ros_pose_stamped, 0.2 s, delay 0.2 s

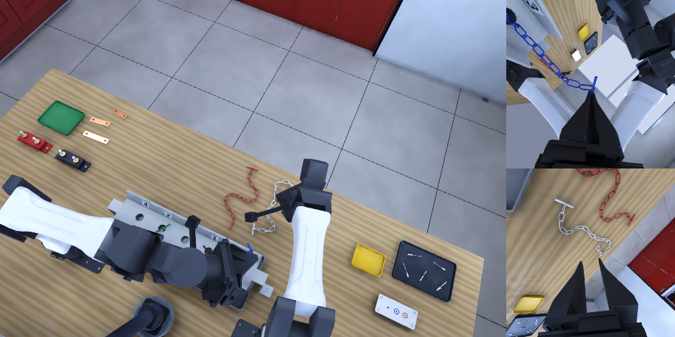R 388 -181 928, 36 14 -92, 57 75 33, 27. L 193 -175 1103, 36 -82 -46, 58 -19 79, 2. Camera 54 -198 1788, 42 14 -90, 42 -90 6
right_pose: {position: {x: 0.3881, y: -0.1812, z: 0.9278}, orientation: {x: 0.329, y: 0.924, z: 0.127, w: 0.149}}
right_gripper: {position: 0.0274}
left_pose: {position: {x: 0.1931, y: -0.1745, z: 1.1028}, orientation: {x: 0.770, y: 0.368, z: -0.017, w: 0.521}}
left_gripper: {position: 0.0024}

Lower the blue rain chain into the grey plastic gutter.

right_pose: {position: {x: 0.3879, y: -0.1812, z: 0.9278}, orientation: {x: 0.329, y: 0.924, z: 0.127, w: 0.149}}
left_pose: {position: {x: 0.2010, y: -0.1762, z: 1.0229}, orientation: {x: 0.805, y: 0.449, z: 0.080, w: 0.380}}
left_gripper: {position: 0.0000}
